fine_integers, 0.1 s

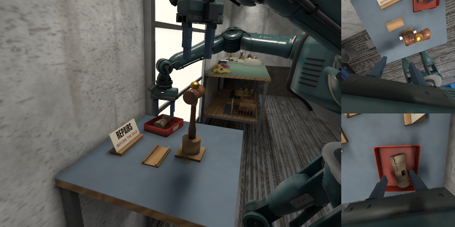R 590 -136 67, -1 0 -100, 100 0 -1, 60. L 399 112 348, 0 0 -100, -56 -83 0, 60. Base. Camera 271 648 390, 32 -88 -35, -94 -35 2
58999,-13626,6653,-22165,-22224,105,6027,39896,11166,34764,-30002,9231,-61,6027,0,0,0

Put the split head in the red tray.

59010,-13664,11502,-22164,-22203,132,6027,39883,11198,34761,-30007,9228,-73,6027,-5,1,0
